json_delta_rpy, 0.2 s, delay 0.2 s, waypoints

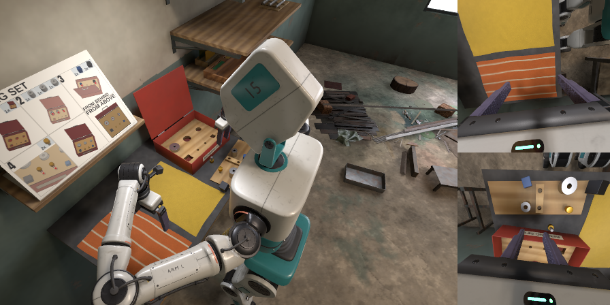R 404 -303 127, 16 -2 -99, 13 99 0, 50. L 390 249 212, 0 0 -100, -100 0 0, 128. Base. Camera -41 510 1039, 30 -60 -74, -88 -47 3

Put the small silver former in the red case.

{"right": {"position": {"x": -54.9, "y": -23.9, "z": -32.6}, "rotation": {"roll": 0.2, "pitch": 0.8, "yaw": 0.1}}, "left": {"position": {"x": 0.0, "y": 0.1, "z": 0.0}, "rotation": {"roll": 0.1, "pitch": -0.1, "yaw": 0.0}}, "base": {"forward": 0.4, "left": 0.0, "turn_left": 0.0}}
